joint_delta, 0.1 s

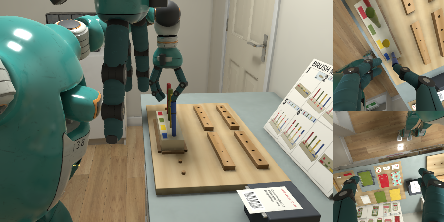R joints 131 104 -74 114 125 -115 -44, 320 -355 372, 0 0 -100, 0 100 0, 126, tips 0 -75 146, 12 74 147, -12 74 147. L joints 100 78 -63 133 -75 91 57, 351 188 189, 3 -1 -100, 93 -38 3, 26, tips 0 19 143, 12 -23 147, -12 -23 147. Torso joints 448. Base. Camera 379 -688 493, -3 93 -37, 100 4 1

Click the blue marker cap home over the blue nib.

R503500502499501497502500 L506492499489514513497510t500511505i500500500m500500500 B500500500
